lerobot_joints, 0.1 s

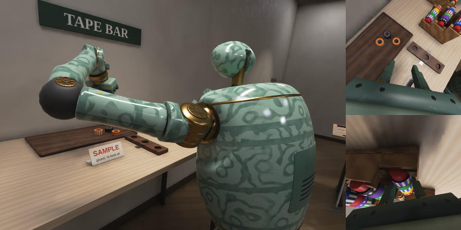R joints 98 58 -75 83 -89 87 68, 618 -267 55, 14 62 -77, -92 -20 -33, 40. L joints 136 70 -95 103 -95 98 -49, 540 310 191, 29 -40 -87, -82 -57 -1, 46. Torso joints 169. Base. Camera -224 604 345, 74 -63 -22, -63 -77 8
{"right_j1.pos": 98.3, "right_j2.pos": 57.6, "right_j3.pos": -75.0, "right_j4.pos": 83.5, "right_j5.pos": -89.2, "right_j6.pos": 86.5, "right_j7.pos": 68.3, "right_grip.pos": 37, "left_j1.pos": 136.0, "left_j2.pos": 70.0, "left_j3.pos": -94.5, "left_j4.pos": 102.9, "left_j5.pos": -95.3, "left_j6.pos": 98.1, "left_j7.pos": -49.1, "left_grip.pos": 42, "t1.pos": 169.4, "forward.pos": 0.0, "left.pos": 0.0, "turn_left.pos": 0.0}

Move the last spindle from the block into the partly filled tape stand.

{"right_j1.pos": 98.4, "right_j2.pos": 57.5, "right_j3.pos": -75.0, "right_j4.pos": 83.3, "right_j5.pos": -89.2, "right_j6.pos": 86.6, "right_j7.pos": 68.3, "right_grip.pos": 30, "left_j1.pos": 136.0, "left_j2.pos": 70.0, "left_j3.pos": -94.5, "left_j4.pos": 102.8, "left_j5.pos": -95.3, "left_j6.pos": 98.1, "left_j7.pos": -49.1, "left_grip.pos": 42, "t1.pos": 169.4, "forward.pos": 0.0, "left.pos": 0.0, "turn_left.pos": 0.0}
